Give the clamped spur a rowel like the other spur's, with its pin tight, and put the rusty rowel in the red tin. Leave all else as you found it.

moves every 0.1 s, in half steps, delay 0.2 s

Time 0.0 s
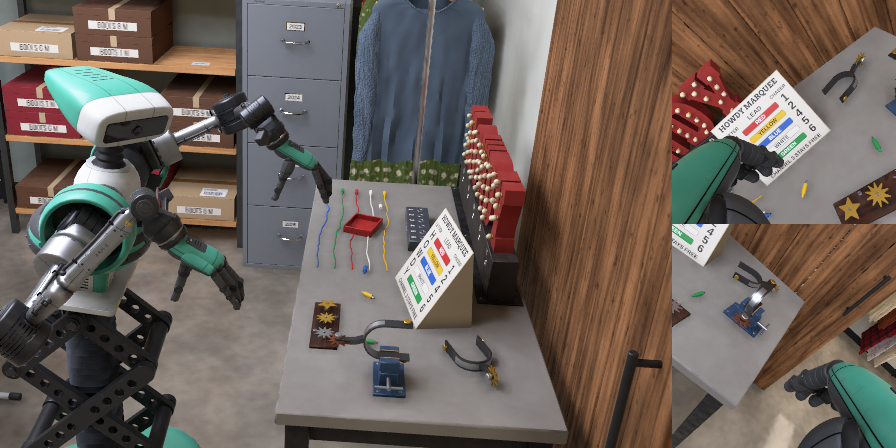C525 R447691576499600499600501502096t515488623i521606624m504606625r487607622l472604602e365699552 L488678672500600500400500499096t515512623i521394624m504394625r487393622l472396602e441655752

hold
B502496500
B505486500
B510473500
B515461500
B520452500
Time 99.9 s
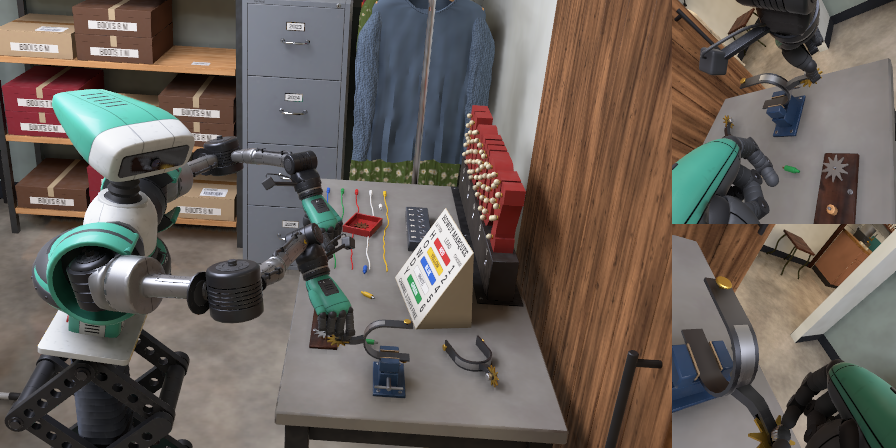C525 R510730603504600494553493416004t518533606i518560608m506545563r490543556l478542551e463671548 L499712665500600500442500581034t515487609i515419610m506457574r490460566l479461560e433684748

Rt500497500i500503500
Rt500495500i499506500m500499503r500499502l500499501
Rt500497500m500499506r500499504l501498505
Rm500500507l500499504
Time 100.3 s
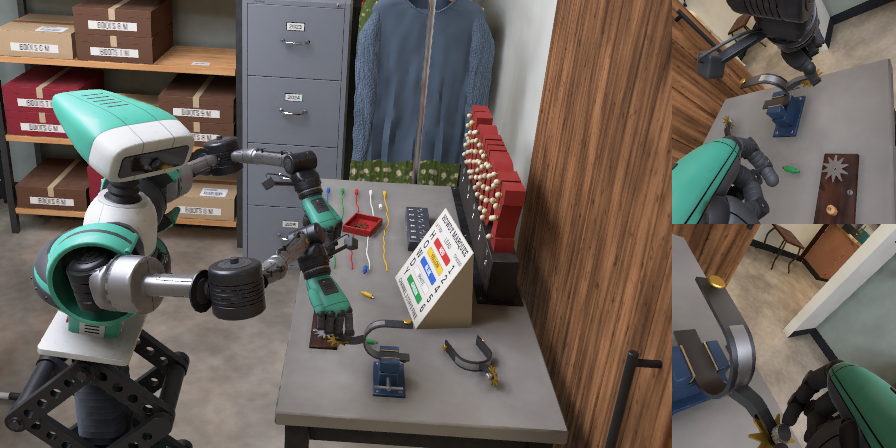C525 R510730603504600494550493414009t518530606i518563608m506545563r490542556l478542551e464671550 L499712665500600500442500581034t515487609i515419610m506457574r490460566l479461560e433684748

R502500499500486500500m500500506r500499506l501498504e492480491
R502500499500446500500m500500505l500499504e475460461
R502498499500408500500m500500504r500500504l501499504
R500498497500392500500r500500502
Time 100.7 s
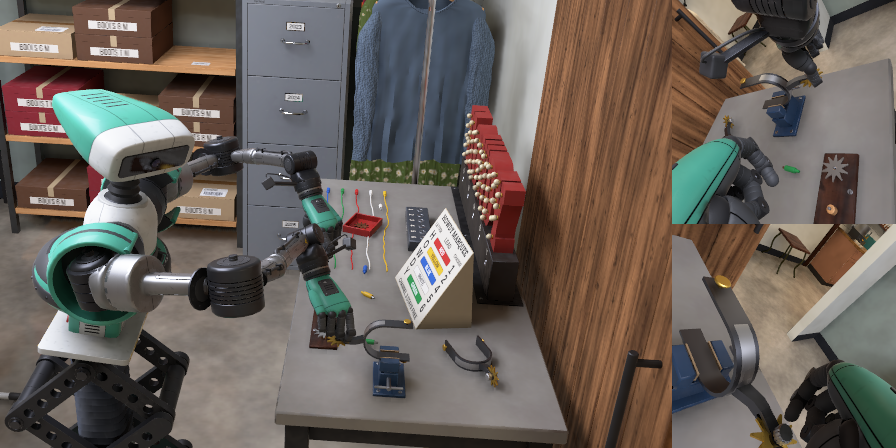C525 R510731603504600494557493418013t518527606i517567608m506544571r491540562l478539556e464669549 L499712665500600500442500581034t515487609i515419610m506457574r490460566l479461560e433684748

R502498496500388500500r500500502
R502498496500386500500l500500501
R502498499500388500500e429522414
R502498499502398499500
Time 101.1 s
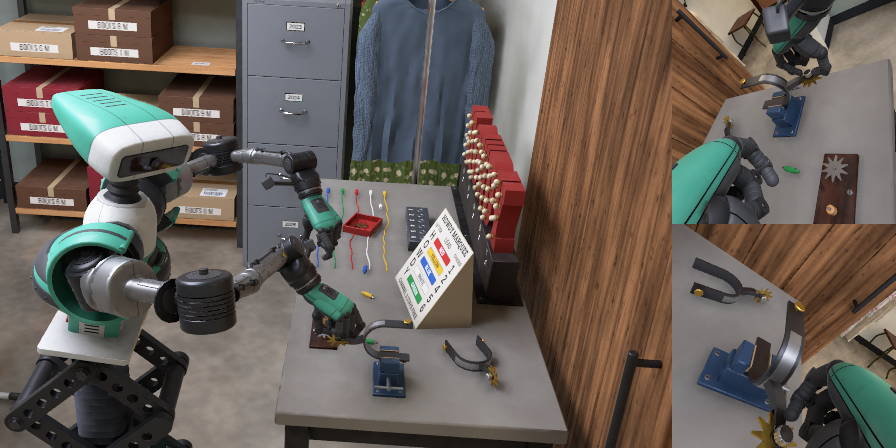C525 R511730603506600498598494482013t518527606i517567608m506544574r491540565l479539559e454667532 L499712665500600500442500581034t515487609i515419610m506457574r490460566l479461560e433684748

R503498500502406499500i500499500
R503498500502412499500e474510475
R503498500503418500500
R504498499503422500500
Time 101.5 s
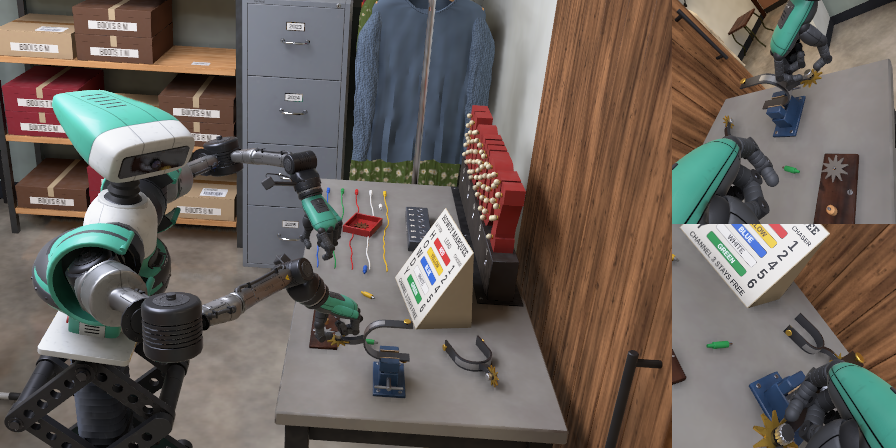C525 R511731603505600502585494552013t518527606i517567608m506544574r491540566l479539560e442671519 L499712665500600500442500581034t515487609i515419610m506457574r490460566l479461560e433684748

R504498502500418500500e515540505
R503498503500414500500e533562520
R500498503501410502500t500504501i501496500
R498502501501402502500t500505501i501495500
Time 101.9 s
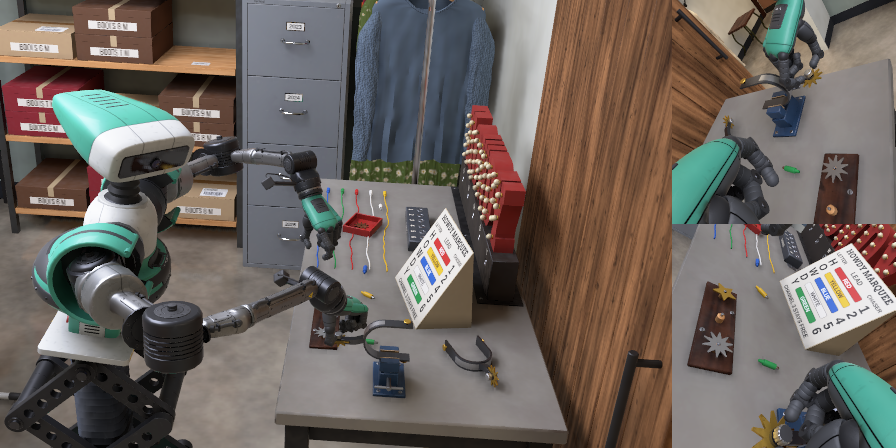C525 R511730603503600505542494591013t518527606i517566608m506544574r491540566l479539560e442676518 L499712665500600500442500581034t515487609i515419610m506457574r490460566l479461560e433684748

R501498504501392502500i501495500
R501500504501386502500i500495500
R500498503500386500500t500501500i499500500e571502608
R497498503497388500500t500498499i500499499
